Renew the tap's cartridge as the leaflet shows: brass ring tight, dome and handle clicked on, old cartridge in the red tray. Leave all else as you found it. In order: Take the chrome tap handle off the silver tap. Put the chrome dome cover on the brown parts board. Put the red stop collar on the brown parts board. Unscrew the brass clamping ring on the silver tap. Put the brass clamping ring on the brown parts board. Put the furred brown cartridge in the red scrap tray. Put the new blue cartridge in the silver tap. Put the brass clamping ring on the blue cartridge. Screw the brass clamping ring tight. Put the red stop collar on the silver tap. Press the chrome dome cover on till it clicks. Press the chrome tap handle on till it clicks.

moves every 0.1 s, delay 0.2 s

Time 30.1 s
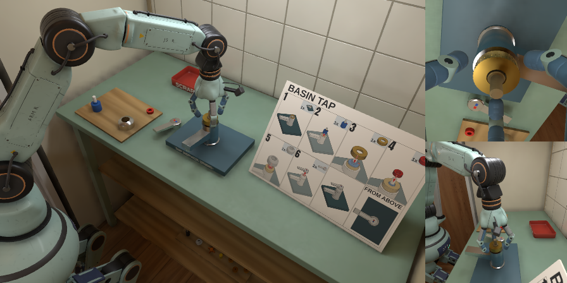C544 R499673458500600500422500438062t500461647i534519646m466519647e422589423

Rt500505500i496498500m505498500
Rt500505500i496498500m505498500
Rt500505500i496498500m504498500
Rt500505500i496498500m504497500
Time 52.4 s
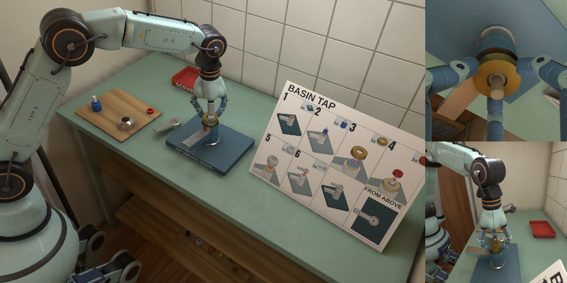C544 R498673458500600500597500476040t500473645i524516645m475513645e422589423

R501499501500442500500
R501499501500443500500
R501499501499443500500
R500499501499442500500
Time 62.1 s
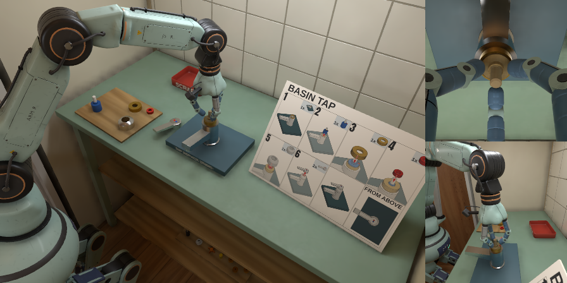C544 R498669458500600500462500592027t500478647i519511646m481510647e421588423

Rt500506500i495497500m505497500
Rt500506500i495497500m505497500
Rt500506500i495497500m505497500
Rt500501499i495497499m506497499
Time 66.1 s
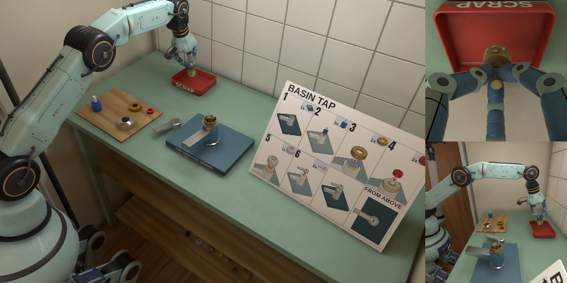C544 R479678542515597521459486590006t500490647i510506646m490505647e420615458

R500523500
R500517500
R500508500t500511495i487493493m515491491
R500503500t500504499i496497498m505497498
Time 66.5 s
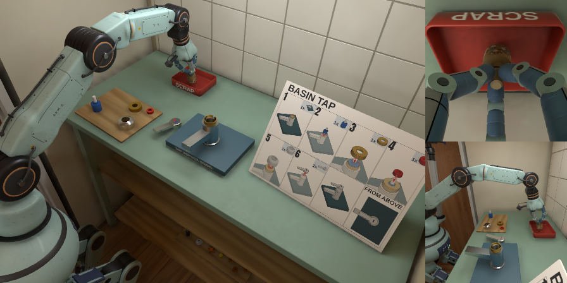C544 R479687542515597521459487590006t500490647i510506646m490505647e420616459

Rt500499500i501500500m499500500
Rt500497500i503501500m497502500
Rt500495499i504502499m496502499
Rt500484499i514508499m487508499
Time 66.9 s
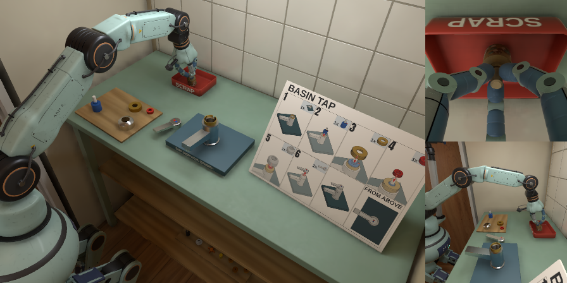C544 R479689542515597521459486590009t500489648i511507647m488506648e420616459

Rt500486499i511507500m489507499
Rt500490500i508505501m492505500
Rt500498500
hold
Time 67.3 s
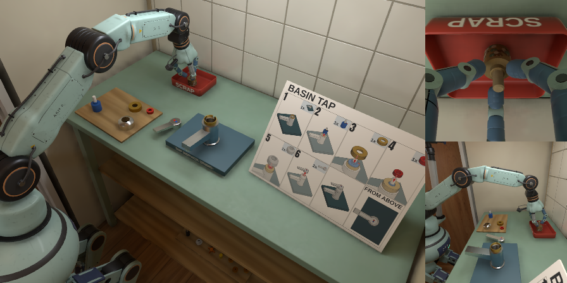C544 R479689542515597521459486590034t500474646i522513646m478513647e420616459

R500498500
R500492500m501500500
R500485500
R500478500
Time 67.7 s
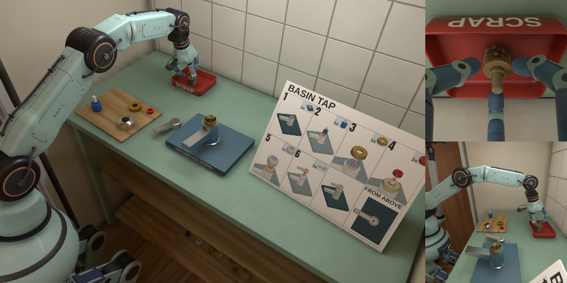C544 R480688542515597521459486590037t500474647i523513647m477513647e420616459

R498474499500502500500t500505500i496497500m504497500
R487476494500511503500t500505498i493496497m507496497
R474480488501521506500t500504500i496498500m503498500
R462485482501528507500t500506497i491495496m509495496
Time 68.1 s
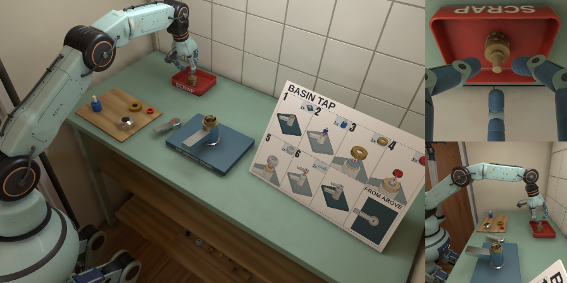C544 R479678542515597521462486592033t500476647i521512647m479512647e418612457

R455490479501532508500t500498501i501500501m499501501
R452494478501534509500t500499501m499501501
R451496478500534509500
R450497477500535509500i502501501
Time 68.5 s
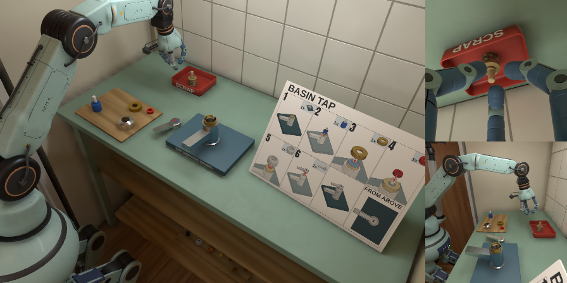C544 R461672534513598517506482598022t500480645i516509645m484509645e408596449

R450498477499535508500m499500500
R451499477499535507500
R451500478499535507500
R451501478499535507500
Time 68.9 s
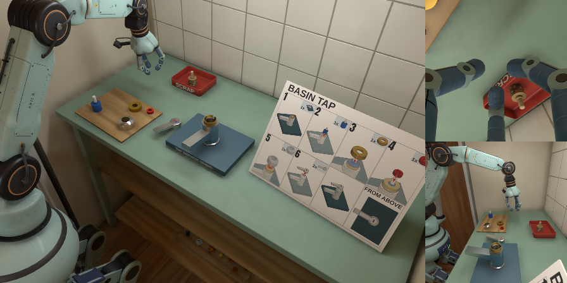C544 R439671524509599512557485581027t500478647i519510647m482511647e397585439

R451502477498535507500
R451503478498534506500
R451504478498535505500
R452506479497534505500
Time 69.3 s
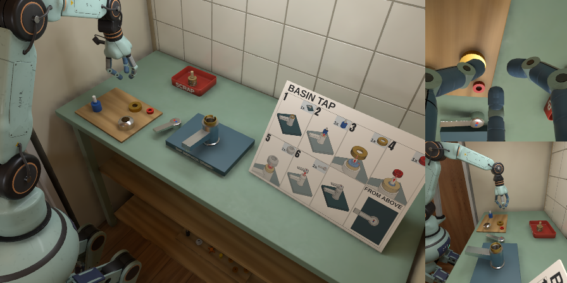C544 R418672514505600506591493541027t500478647i519510647m481511646e390578431

R457509481497532505500
R468511485497525503500
R480511491498517502500
R491507496499509502500
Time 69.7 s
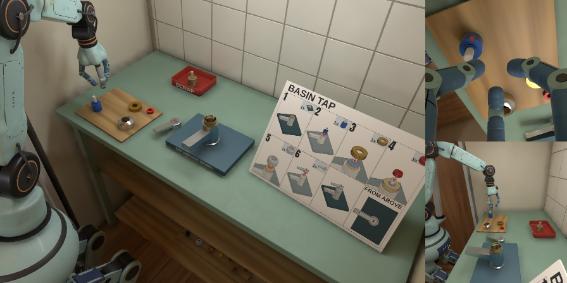C544 R398675506501600501600499493027t500478647i519510647m481511646e386575426

R497503499
hold
R500500500500500500500
hold
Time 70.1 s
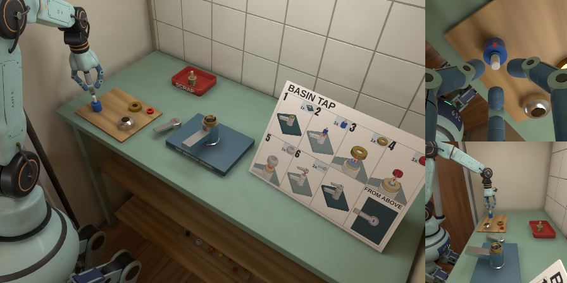C544 R394677504500600500598500482027t500478647i519510647m481511646e386576427

hold
R500507498500499500500
R500515496
R501520496500499500500
R500522498
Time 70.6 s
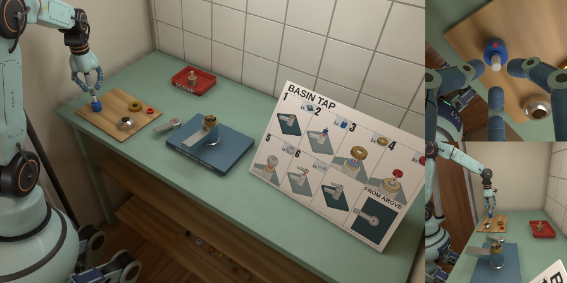C544 R394681503500600500598500482027t500478647i519510647m481511646e386576427

R500516500
R500509500
hold
hold
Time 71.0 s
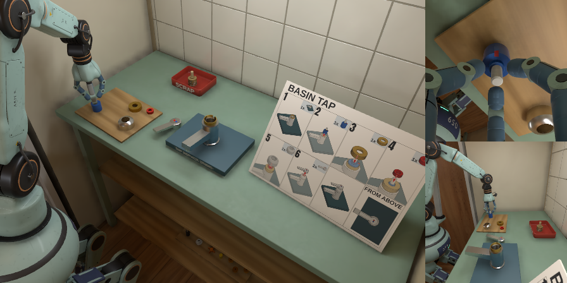C544 R394688503500600500598500483027t500478647i519510647m481511646e387577430

Rt500505500i495498500m504498500
hold
Rt500505500i495497500m504498500
Rt500505500i495497500m504498500
Rt500505500i495497500m504498500
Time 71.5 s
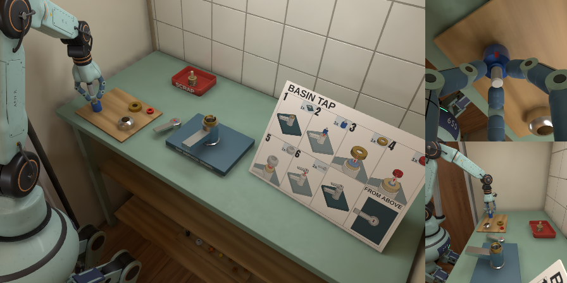C544 R394688503500600500598500483019t500483647i515509647m484509647e387577430

Rt500505500i495497500m504497500
Rt500505500i495497500m504497500
Rt500500499i499499499m504497500
Rt500504498i494496497m505498498
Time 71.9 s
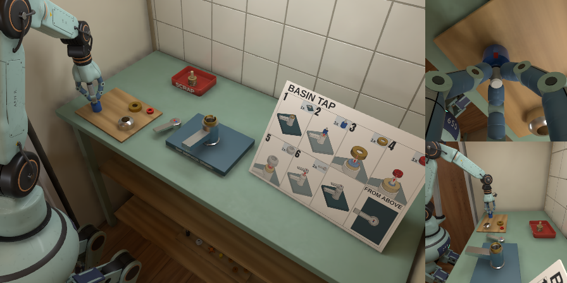C544 R394688503500600500598500483010t500487647i511506648m488507647e387577430

Rt500512493i485491490m513493491
Rt500516492i481489487m517491488
hold
R500499500t500514493i482490489m516491490
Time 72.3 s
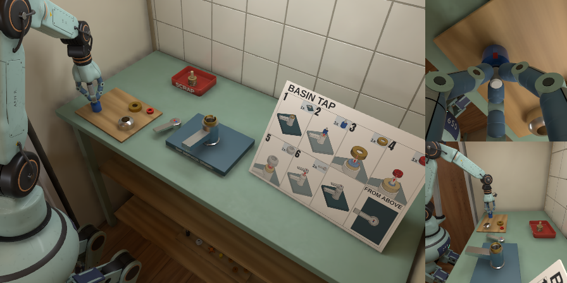C544 R394688503500600500598500483006t500489646i510505647m490506646e387577430

R500492500
R500484500t500513493
R500476500
R502470499500501500500
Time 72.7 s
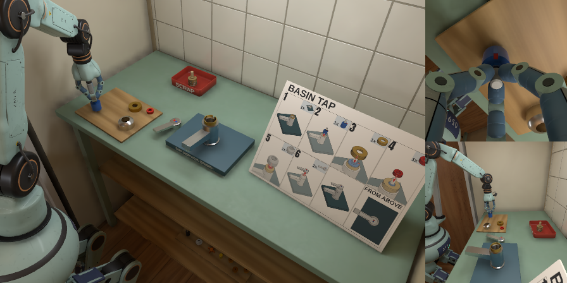C544 R394684503500600500598500483006t500489646i509506647m490506646e386576429

R511469496500505500500
R523471491500509500500
R536476486500511500500
R544480482499512500500
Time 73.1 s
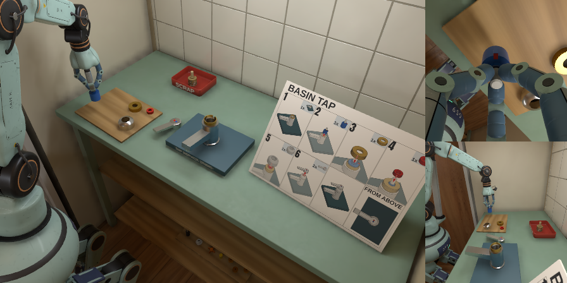C544 R399671501500600501597500476006t500489646i509506647m490506646e386574422

R547484480499513500500t500514492i481489487m517490489
R547486480500513499500t500516491i479487485m519489487
R548488480500513499500t500518490i477486483m521487485
R549490480499513499500t500518489i476486482m522487484
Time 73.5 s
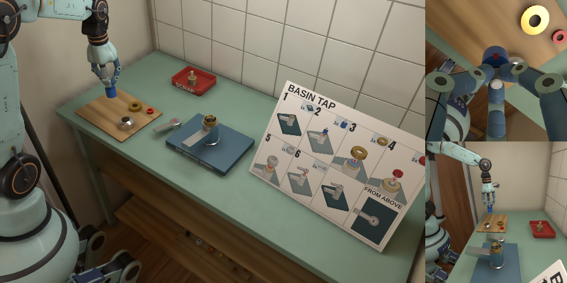C544 R419664492499600501591501458006t500489646i509506647m490506646e387572416

R550491480499513499500
R550492480499513499500
R549492480499513499500
R550493480500513499500
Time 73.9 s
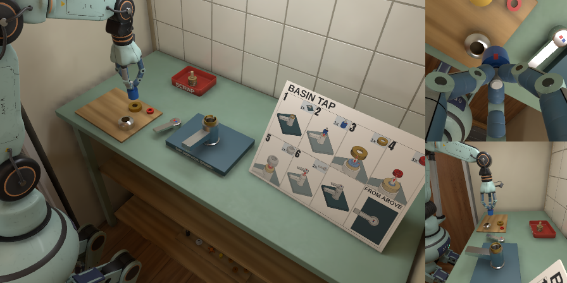C544 R440659483499600500581501441006t500490646i509506647m490506646e390573416

R550494479500513499500
R549495480499513499500
R550496480499513500500
R550497480500513499500
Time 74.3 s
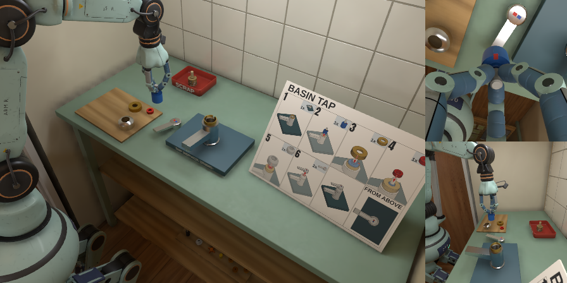C544 R461656474500600500568501426006t500490646i509506647m490506646e397575419

R549498479500513499500
R549499480499513499500
R548501481499513499500
R544504482500512499500
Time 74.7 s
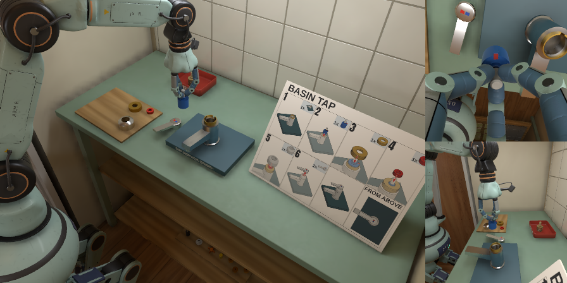C544 R483655464499600500552501414006t500490646i509506647m490506646e409581421

R533507486500509499500
R521508491500506499500
R509505497500503499500t500515491i479487485m520488486
R502502499t500512494i483489489m516491490
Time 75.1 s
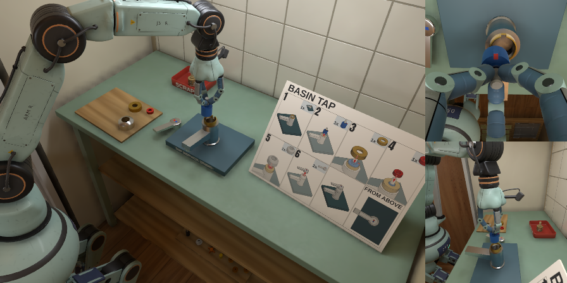C544 R498658458500600500539500408006t500490646i509506647m490506646e419587422

R500500500
hold
Rt500513493
R500502500
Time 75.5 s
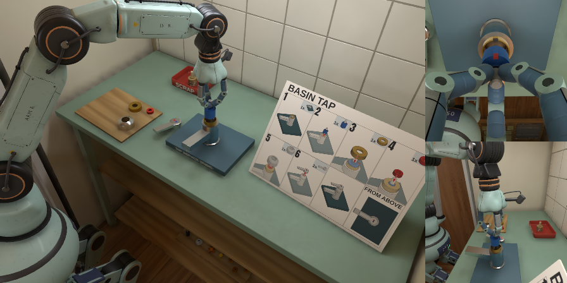C544 R499658458500600500538500408006t500489646i509505647m490506646e420587422

R501505500
R501507500
R501507500
R500508500
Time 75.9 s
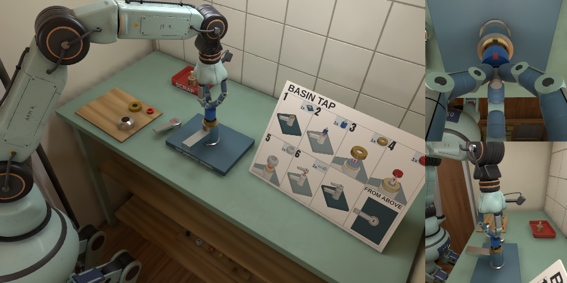C544 R499660458500600500538500408006t500489646i509505647m490506646e420587422

R500510500
R500513500
R500515500
R499513500
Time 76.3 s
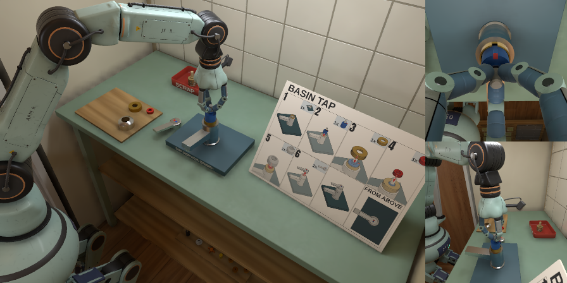C544 R499665458500600500538500408006t500489646i509505647m490506646e421588423

R500509500
R500505500
hold
Rt500515492i481488487m518489488
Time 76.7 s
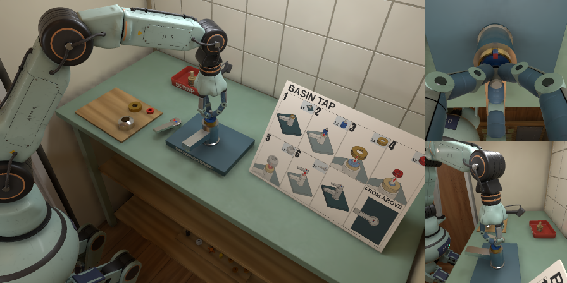C544 R499669458500600500538500408006t500489646i509505647m490506646e421588423

Rt500517491i478487485m520488486
Rt500513493i482489488m516490489
Rt500505498i494496497m506497497
R500499500t500499500i501501500m499501500
R500494500t500497500i503502500m498502500
R501489500t500495500i504502500m496502500
R500482500t500490499i509505499m492505499
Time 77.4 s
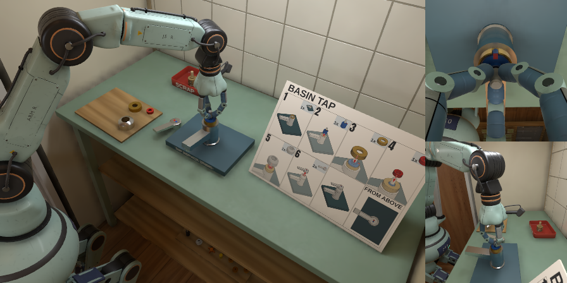C544 R499669458500600500538500408009t500488647i510506647m488507646e421588423

R498479501500498500500t500494500i506503500m494503500
R490482507500486500500t500485500i514508500m486508501
R479488514499472501500t500481500i518510500m483510501
R467495522499461501500
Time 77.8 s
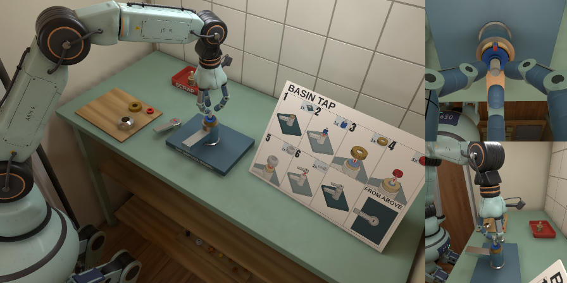C544 R498661458501600500542500409025t500480646i517510647m482510646e419586422

R459502527500453500500t500490500
R455506529500448500500
R454508529500446501500
R455510529500447501500
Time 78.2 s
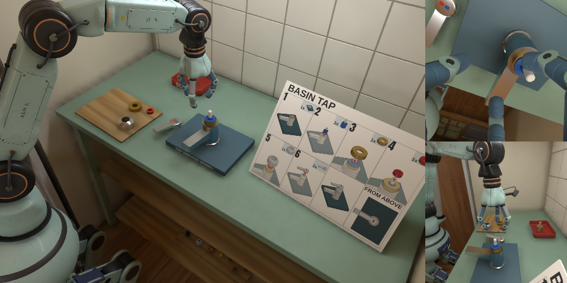C544 R483660469501600500587499451061t500461646i534519647m467519647e409581423

R456511529500448501500
R456513530500446501500
R457515529500447500500
R457517528500448500500
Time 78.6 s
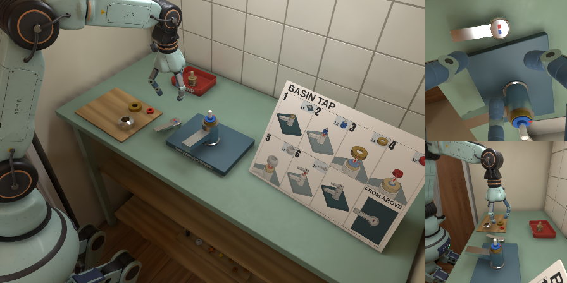C544 R463664482500600500595500530063t500461647i534520647m466520647e401579425

R456518528500447501500
R458521528500446501500
R460524526500448501500
R464527523500451501500
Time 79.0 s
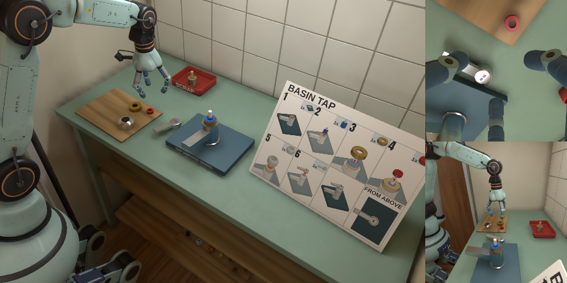C544 R445672494501600500544500590063t500461647i534520646m466520647e397579428

R471528519500456501500
R482524511500467500500
R491518505500478500500
R497510502501489500500
